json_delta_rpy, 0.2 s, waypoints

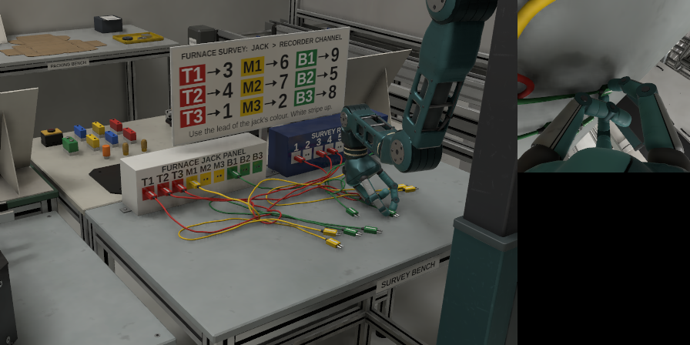R 308 -110 7, -68 -16 -72, -70 -16 70, 25, tips 0 30 106, 14 8 150, -15 9 151. Base. Camera -744 1016 730, 76 -53 -39, -56 -82 3

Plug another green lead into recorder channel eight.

{"arm": {"position": {"x": 0.1, "y": 0.0, "z": 0.9}, "grip": 0.07, "thumb": {"thumb_x": 0.0, "thumb_y": -0.1, "thumb_z": 0.1}, "index": {"index_x": -14.4, "index_y": -8.4, "index_z": -8.0}, "middle": {"middle_x": 14.7, "middle_y": -8.5, "middle_z": -8.1}}, "base": {"forward": 0.1, "left": 0.0, "turn_left": 0.0}}
